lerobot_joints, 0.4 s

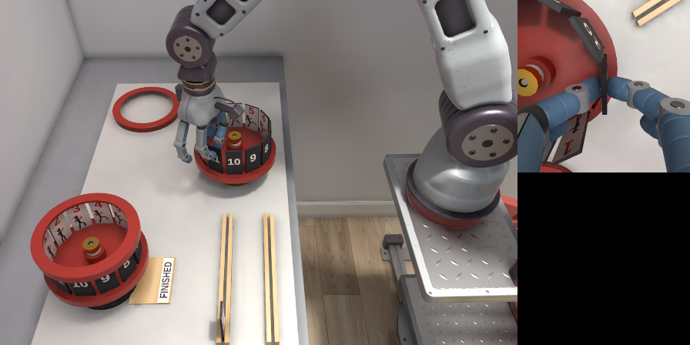R joints 10 24 114 -2 42 -67, 762 -88 156, -1 -2 -100, 52 86 -3, 0, tips 18 -7 147, 18 9 146, -18 41 147, -18 -41 146. Torso joints 411. Base. Camera 677 619 807, -2 -70 -72, -100 3 0
{"j1.pos": 9.7, "j2.pos": 24.3, "j3.pos": 113.9, "j4.pos": -2.0, "j5.pos": 42.4, "j6.pos": -67.0, "grip.pos": 0, "thumb_x.pos": 18.5, "thumb_y.pos": -7.0, "thumb_z.pos": 146.6, "index_x.pos": 18.4, "index_y.pos": 9.2, "index_z.pos": 146.4, "middle_x.pos": -18.4, "middle_y.pos": 41.2, "middle_z.pos": 146.6, "ring_x.pos": -18.4, "ring_y.pos": -40.8, "ring_z.pos": 146.4, "t1.pos": 411.0, "forward.pos": 0.0, "left.pos": 0.0, "turn_left.pos": 0.0}

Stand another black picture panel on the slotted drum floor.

{"j1.pos": 9.7, "j2.pos": 24.3, "j3.pos": 113.9, "j4.pos": -2.0, "j5.pos": 42.4, "j6.pos": -67.0, "grip.pos": 6, "thumb_x.pos": 18.5, "thumb_y.pos": -11.0, "thumb_z.pos": 145.6, "index_x.pos": 18.4, "index_y.pos": 12.2, "index_z.pos": 145.4, "middle_x.pos": -18.4, "middle_y.pos": 41.2, "middle_z.pos": 146.6, "ring_x.pos": -18.4, "ring_y.pos": -41.3, "ring_z.pos": 146.6, "t1.pos": 411.0, "forward.pos": 0.0, "left.pos": 0.1, "turn_left.pos": 0.0}
